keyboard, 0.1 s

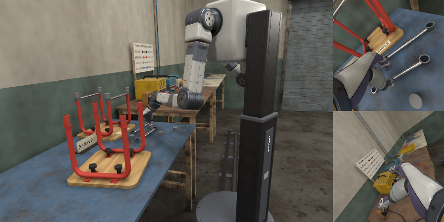R 175 -59 1630, -90 25 35, 34 -11 94, 96, tips 15 -12 123, 21 106 124, 4 106 125, -13 107 122, -28 104 102. L -146 417 1243, 0 100 0, 91 0 -42, 32, tips 15 -23 125, 23 -70 126, 6 -71 125, -10 -40 66, -22 -39 60. Base. Camera 1201, -1 25 97, 100 4 0

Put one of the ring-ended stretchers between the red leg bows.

L> x1
